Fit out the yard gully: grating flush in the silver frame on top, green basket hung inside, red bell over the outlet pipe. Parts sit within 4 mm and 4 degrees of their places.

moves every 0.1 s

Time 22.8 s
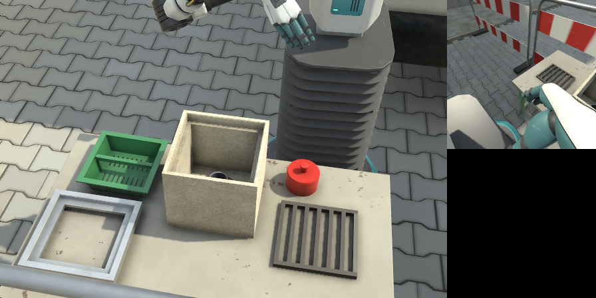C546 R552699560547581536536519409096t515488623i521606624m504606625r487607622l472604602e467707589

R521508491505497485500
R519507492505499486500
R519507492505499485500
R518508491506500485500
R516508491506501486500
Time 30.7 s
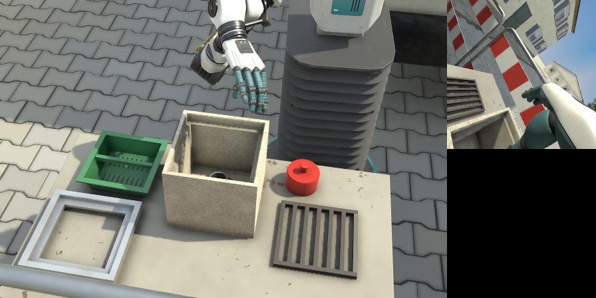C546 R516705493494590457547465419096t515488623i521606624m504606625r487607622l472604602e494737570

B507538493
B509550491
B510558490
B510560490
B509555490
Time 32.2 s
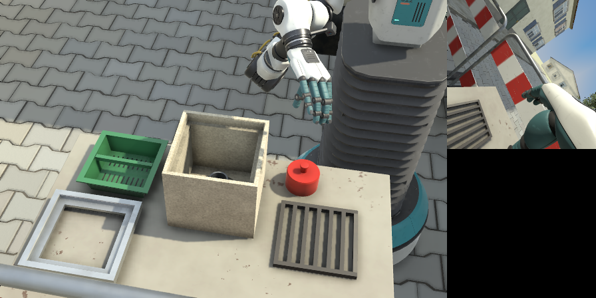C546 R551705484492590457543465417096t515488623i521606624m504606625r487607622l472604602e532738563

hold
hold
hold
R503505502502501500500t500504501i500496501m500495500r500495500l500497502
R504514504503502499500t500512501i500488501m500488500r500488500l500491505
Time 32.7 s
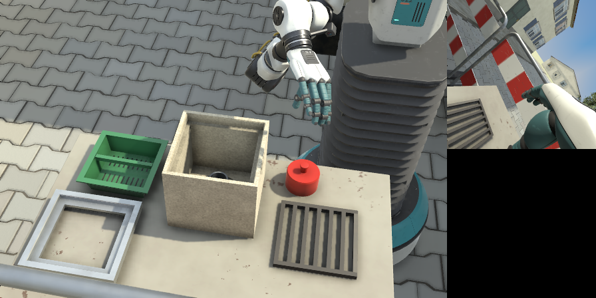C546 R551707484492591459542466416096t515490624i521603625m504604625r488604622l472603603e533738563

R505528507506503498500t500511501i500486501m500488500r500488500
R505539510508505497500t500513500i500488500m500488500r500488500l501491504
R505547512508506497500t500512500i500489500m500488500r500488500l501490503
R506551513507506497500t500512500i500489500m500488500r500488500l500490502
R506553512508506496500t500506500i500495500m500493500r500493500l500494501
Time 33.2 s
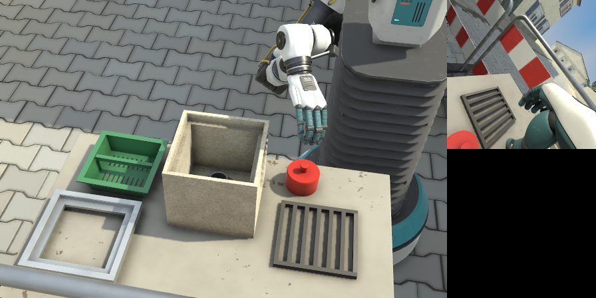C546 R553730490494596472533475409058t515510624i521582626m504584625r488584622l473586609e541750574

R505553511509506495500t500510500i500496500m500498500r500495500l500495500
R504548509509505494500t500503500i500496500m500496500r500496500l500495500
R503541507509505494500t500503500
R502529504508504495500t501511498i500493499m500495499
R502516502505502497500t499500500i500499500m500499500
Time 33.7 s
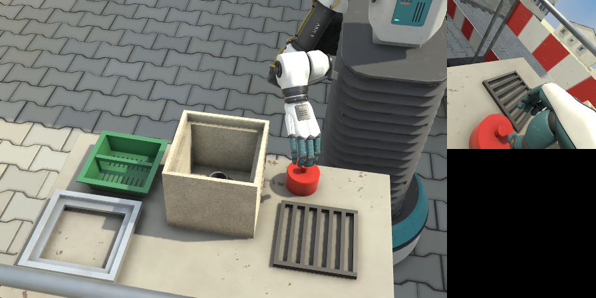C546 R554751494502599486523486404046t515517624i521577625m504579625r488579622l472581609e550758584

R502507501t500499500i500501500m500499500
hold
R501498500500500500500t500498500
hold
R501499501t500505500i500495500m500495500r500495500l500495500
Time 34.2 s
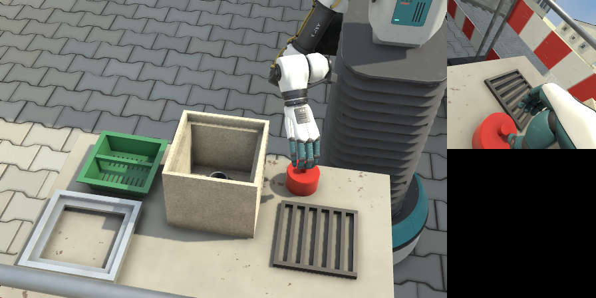C546 R554754494503599488522488403047t515516624i521578625m504578625r488579622l472581609e551758584

R502505502t500505500
R503512504i500495500m500495500r500495500l500495500
R503516505t500504500i500496500m500496500r500496500l500496500
R502518505m500499500
R502515503t501515497i500492498m500496499r500498500
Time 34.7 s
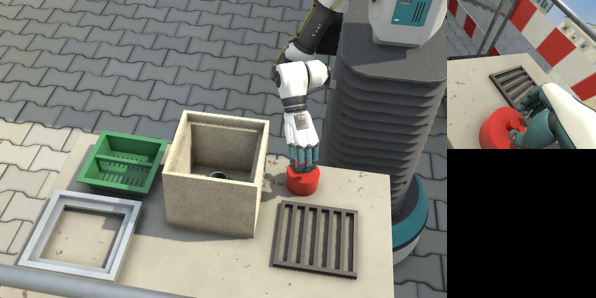C546 R555761496503599488522488403033t515523624i521571625m504571625r488572622l472573609e553760590

R502512502t500505499i500497499m500498499
R501508501t501513497i500492499m500495499
R501505500t499493502i500504501m500501501
R501502500
Rt499490502
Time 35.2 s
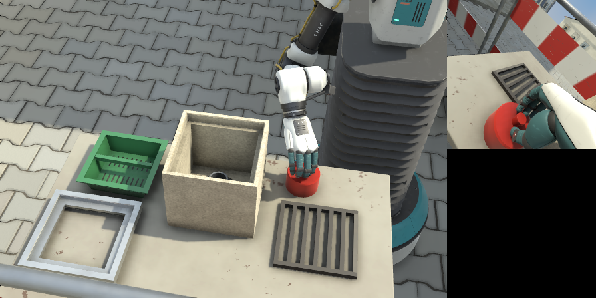C546 R555765496503599488522488403027t515527624i521568625m504569625r488571622l472573609e556761592

Rt500496500
hold
Rt500506500i500496500m500495500r500495500l500495500
Rt500505500
Rt500505500i500496500m500495500r500495500l500495500
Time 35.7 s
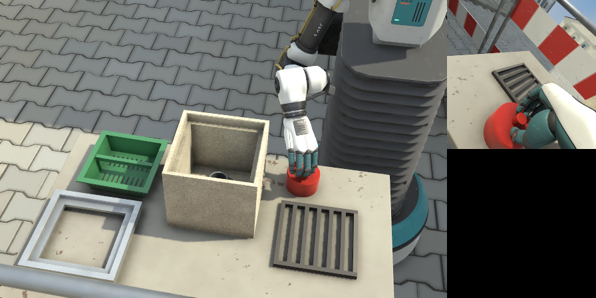C546 R555765496503599488522488403024t515527624i521567625m504566625r488567622l472569609e556761592

Rt500504500i500496500m500495500r500495500l500495500
Rt500504500i500496500m500495500r500495500l500495500
Rt500504500i500496500m500495500r500495500l500495500
Rt500504500i500496500m500495500r500495500l500495500
Rt500504500i500496500m500495500r500495500l500495500
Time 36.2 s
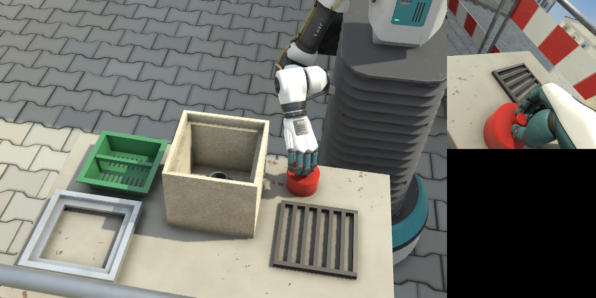C546 R555765496503599488523488403013t515532625i521562625m504559626r488560622l472561609e556761592

Rt500499500i500499500m500494500r500495500l500495500
Rt500504499i500498499m500499499r500496500
Rt501510497i500496498m500499498
Rt501512496
Rm500498499
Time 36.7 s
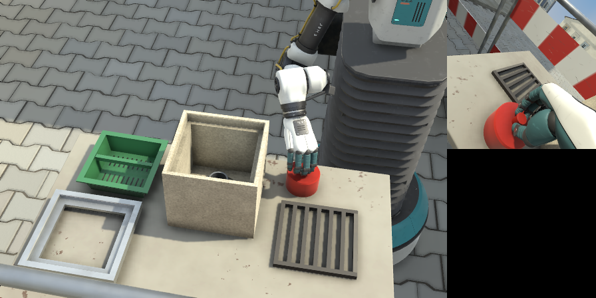C546 R555765496503599488523488403011t516534624i521562625m504559625r488555622l472557609e556761592

R501495500t500509498i499495499m500496499l500499500
R501491501t500508498i499494499
R501484501
R501477501
R501463500500499500500
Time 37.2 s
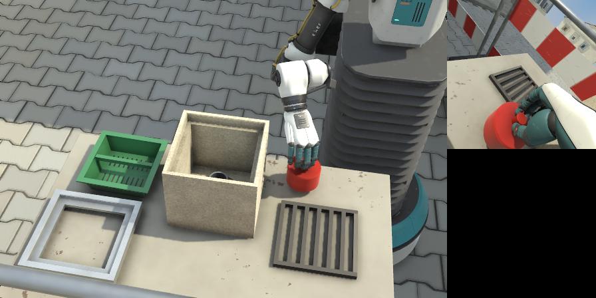C546 R555758496503599488523488403011t515534624i521561625m504558626r488555622l472556609e553760590

R502452500500498500500t500511497i500493498
R501445500500497500500t500512496m501496498
R500445500500497500500t501513496i500492498
R497445500500497500500t501514496m501495498r500498500l501499500
R493446499500496500500i499492497
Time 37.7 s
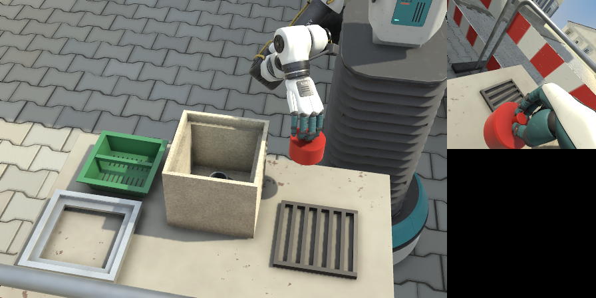C546 R554731496503599488528488405010t515534624i521561626m504558626r488554622l472556609e536748577

R487448497500496500500
R480450495500497500500
R472455493500497500500
R465460492500497500500
R460469491500497499500
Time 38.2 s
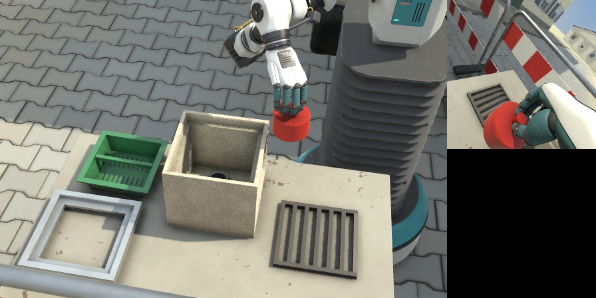C546 R539708493504599489533488406010t515534624i521561625m504558626r488553622l473555609e517724572

R455476490499497500500
R452484489499497500500
R450490488499497500500
R450498488500497500500
R452503489500497501500
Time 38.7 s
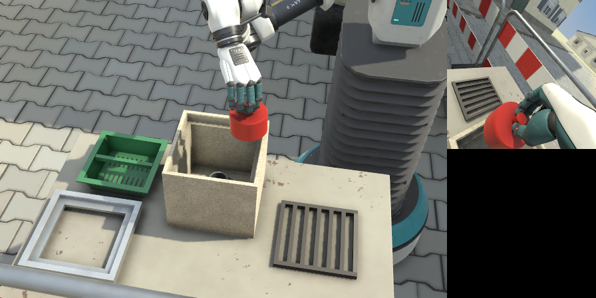C546 R513704486506599489539488409010t515534624i521561625m504558626r488553622l473555609e513714569

R457508490500497501500
R463511492
R476511495500499501500
R488508498500499501500
R497503500
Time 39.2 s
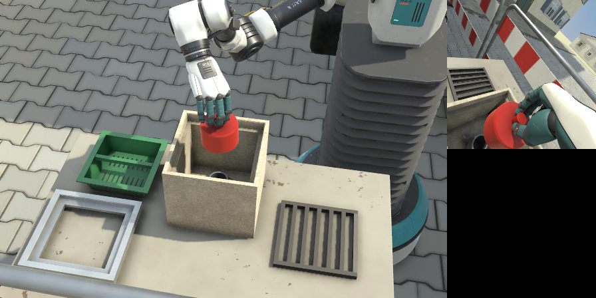C546 R498709483505599489542488410010t515534624i521561625m504558626r488553622l473555609e515712564

R501500501
hold
hold
R501506501
R501515502500500501500
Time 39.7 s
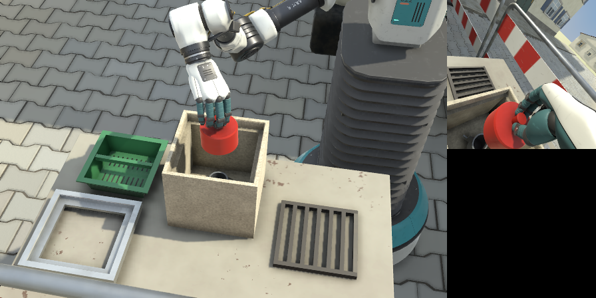C546 R499711483505599489542488410010t515534624i521561625m504558626r488553622l473555609e515713565

R501529502500500502500
R501539502500500502500
R502548503501500502500
R501549503501500503500
R501547502
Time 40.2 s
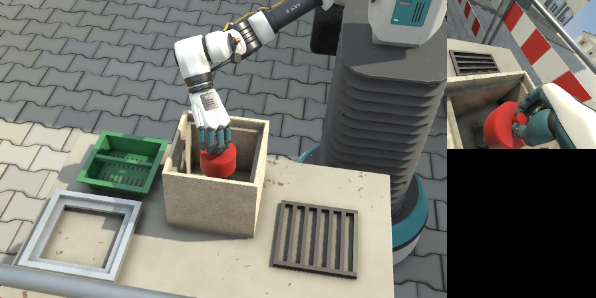C546 R498732484501600491542491410010t515534624i521561625m504558626r488553622l473555609e515721575

R501542501
R502534501
R502527500
R501521500
R501516501
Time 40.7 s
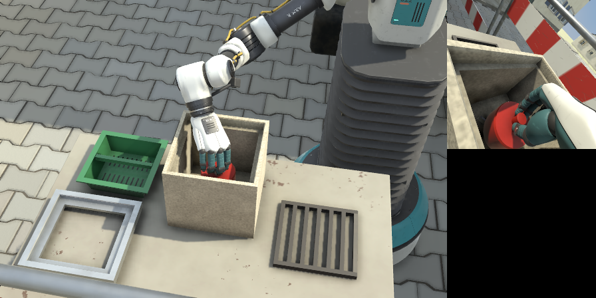C546 R498751484501600491542491410010t515534624i521561625m504558626r488553622l473555609e517727578

R501511501
R501507501
R501504501
R502501501
R502499501
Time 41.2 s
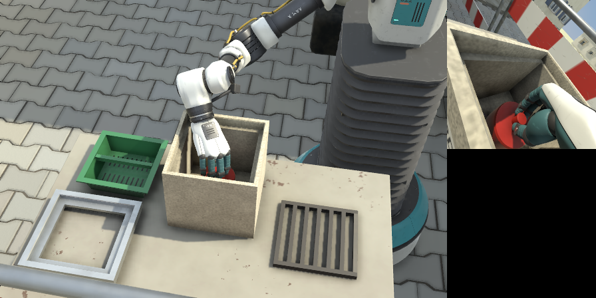C546 R498755484501600491542491410010t515534624i521561625m504558626r488553622l473555609e518729579

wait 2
R501498500t501507498i500496499m500497499
Rt500499500i500499500m500499500
R501497500t500498500i500502500m500502500r500502500l500502500
Rt500496500i500504500m500504500r500505500l500505500
R501494501t500490500i500511500m500509500r500517500l499514500
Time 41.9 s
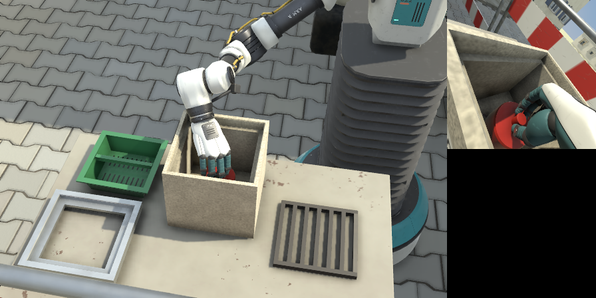C546 R498755484501600491542491410015t515532625i521563625m504560626r488555622l473557609e518729579

R501489501t500486500i500516500m500515500r500521500l500518500
R501479501t500489500i500509500r500516500l500514500
R501469501t500495500l500509500
R501460501m500502499
R501455501
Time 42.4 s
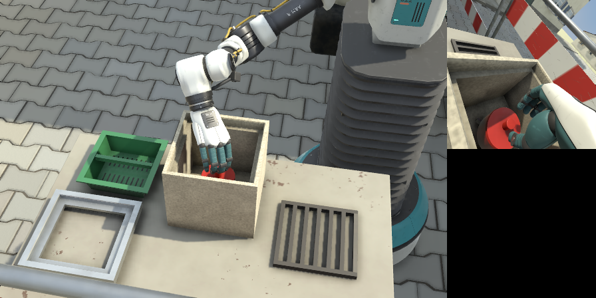C546 R498746484501600490542491410041t515519625i521575625m504575626r488575622l472576609e516725577

R501453501
R500453501499501501500
R494453499495504503500
R486455497492508507500
R473469494490509509500
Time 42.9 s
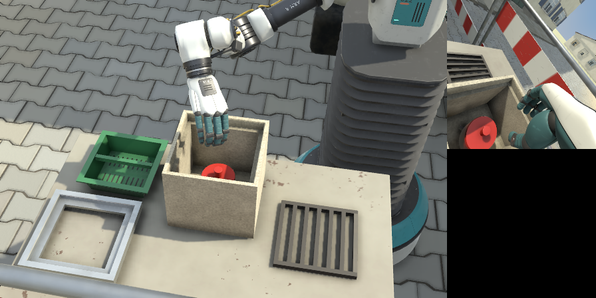C546 R496722483497599486539488409041t515519625i521575625m504575625r488575622l472577609e513717574

R462484492490510510500
R455498492490510510500
R454507495491510510500
R455515501493510508500
R456519506495510506500
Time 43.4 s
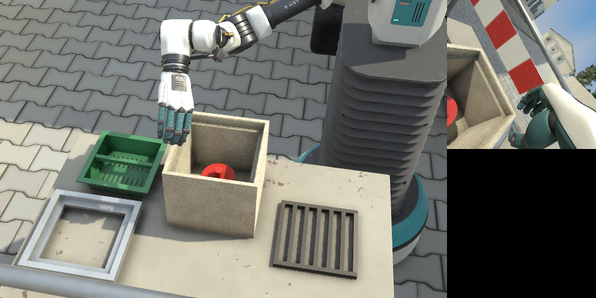C546 R474719479477593472525478406041t515519625i521575625m504575625r488575622l472577609e512716576

R458523511497510503500
R460526515499509501500
R464527520499509499500
R467528525500509497500
R470529528499509495500
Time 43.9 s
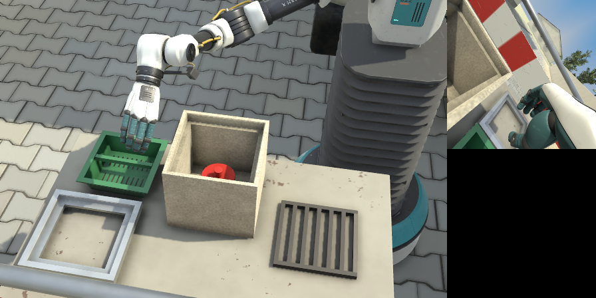C546 R450734487471592474507475403041t515519625i521575625m504575625r488575622l472577609e510715583

R472530529499509494500
R476532530498509494500
R479533530497508494500
R483532527497508495500
R488529521497507497500
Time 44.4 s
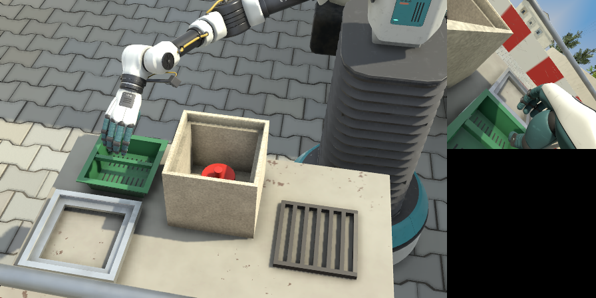C546 R438750501477594474491472404041t515519625i521575625m504575625r488575622l472577609e508713592

R495522512498505499500
R499514506499503500500
R502505502
R502500502
hold
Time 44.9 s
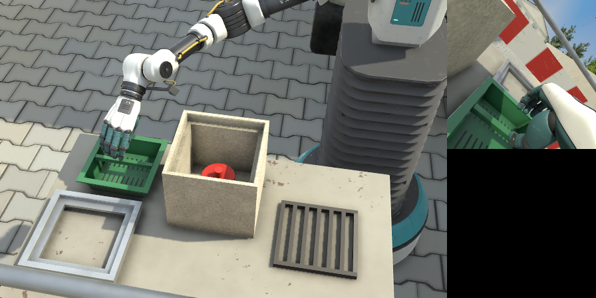C546 R435759505477594474485470406041t515519625i521575625m504575625r488575622l472577609e509715594

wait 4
R503497501
hold
hold
hold
R502503502t500506500i500495500m500491500r500494500l500496500
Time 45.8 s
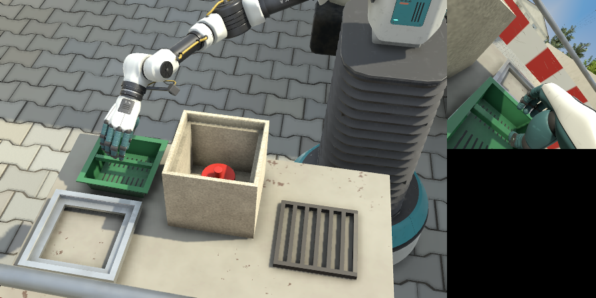C546 R435759505477594474485470406040t515519625i521575625m504575625r488575622l472577609e509715594

R502510503
R502516503500501499500t500506500i500495500m500496500r500494500l500496500
R502517503t500505500i500495500m500497500r500495500l500495500
R503514502t500501500i500498500m500501500l500495500
R502511502t500509498i500496499m500497500
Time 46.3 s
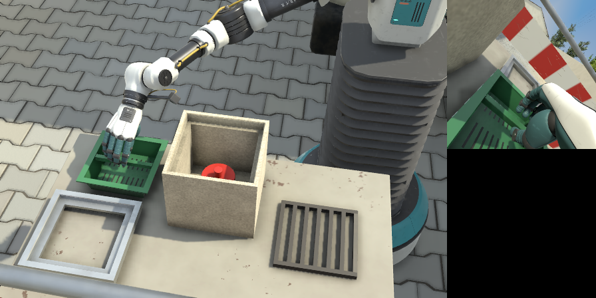C546 R436768506478594474484470406025t515527625i521567625m504567625r488566622l472569609e510718592

R502507501t500501499i500499500m499500500
R502504501t501511497i500495499m500497499
R502501501t501517495i499491498m500495499
Rt502520493i499489497m500495498
Rt499492502i500503501m500501501
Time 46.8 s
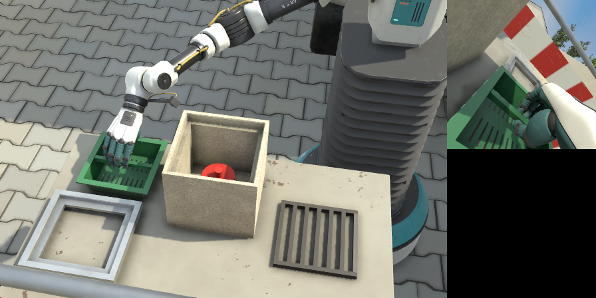C546 R436771506478594474484470406008t516539621i520562624m504563624r488566622l472568609e511720591

Rt499487503i501504501m500503501
Rt499492503i501502501m500501501r500494500l500494500
Rt501507498i500496499m500498499
Rt502518495i499491498m500495499
Rt500504500i500496500m500496500r500499499l501494500
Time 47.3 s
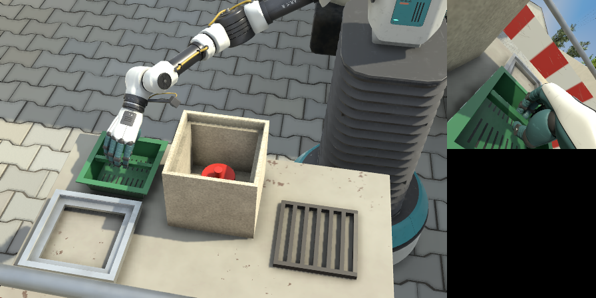C546 R436771506478594474484470406010t516537623i521561624m504563624r487561622l472563609e511720591

Rt499494502i500503501m500497501l500494500
Rt500499500i500501500m500501500r500498499l500499500
Rt501508497i500496498m500499499
Rt502519494i500490497m500496498l500502500
Ri500490497r500498499l500499500
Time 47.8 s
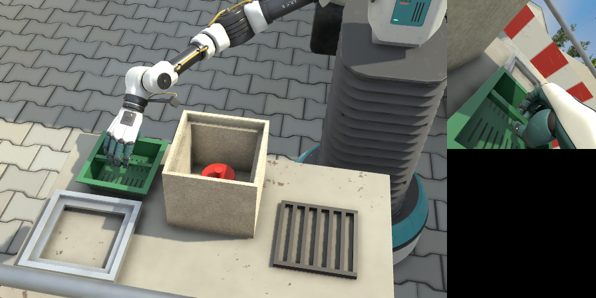C546 R435771506478594474484470406009t516537623i521560624m504561625r487561621l472560610e511720591

Rr500497499
R502496501m501495498
R502494501i499490497
R502490501
R502483502t501515494
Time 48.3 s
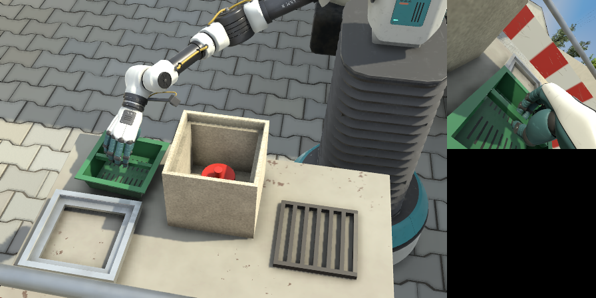C546 R436769506478594474484470406008t516537623i521560625m505560624r487560621l472558609e511719591

R502475502
R502461502
R502450501501499500500
R502443501
R503443500501498500500
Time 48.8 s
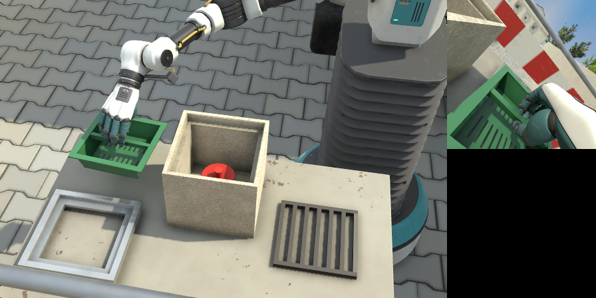C546 R435750506478594475485471406007t516537623i521560625m505560624r487559621l472558609e507709597

R505445497
R508445492501499500500
R512448487501499500500
R516452482
R521456476500499500500t500516494i499490497m500496499l500499500
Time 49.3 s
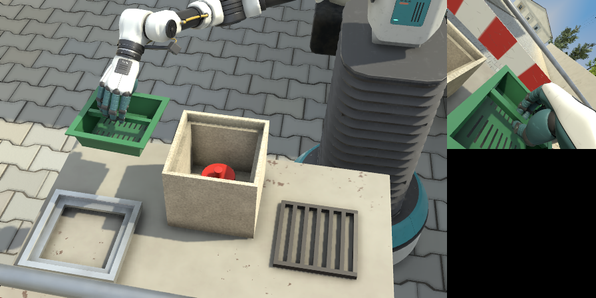C546 R440722499479595476487473405007t516537623i521560625m505560624r487559621l472558609e505704591

R525459473501499500500
R529464471501498500500
R533467471
R538473473501499500500
R542478476501499500500
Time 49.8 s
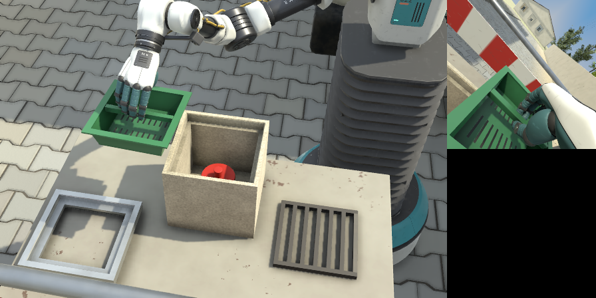C546 R455707485480595477489475404007t516537623i520560625m504560625r487559621l472558609e511708571

R546484481501499500500
R549488487501499500500
R553494495t500517493i500489496
R554499501501498499500
R551506507
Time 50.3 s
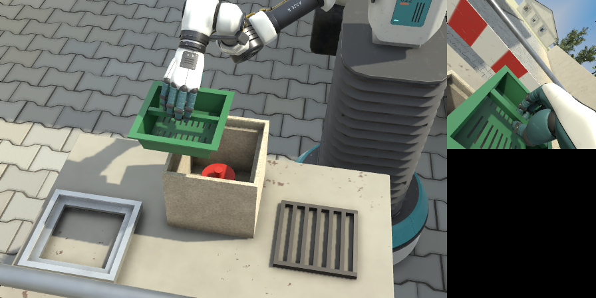C546 R483704480480596479491476403007t516537623i521560625m504560625r487559621l472558609e515716567

R549511510
R542517511501499500500
R533519509501498500500
R520517506
R510512503
